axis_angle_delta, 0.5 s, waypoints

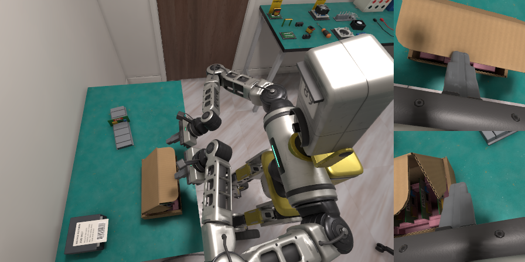R 452 -167 167, 78 2 -63, 0 -100 -3, 0. L 421 -3 212, 59 2 -81, 4 -100 0, 0. Base. Camera 403 219 894, -8 -51 -86, -99 10 4

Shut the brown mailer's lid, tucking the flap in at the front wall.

right position: 3.2 0.3 3.8; rotation: -0.19 0.15 0.97 19.7; gripper: 0.1
left position: 0.2 0.0 -0.1; rotation: 0.47 0.65 0.60 0.1; gripper: 0.4
base: 0.1 0.0 0.0
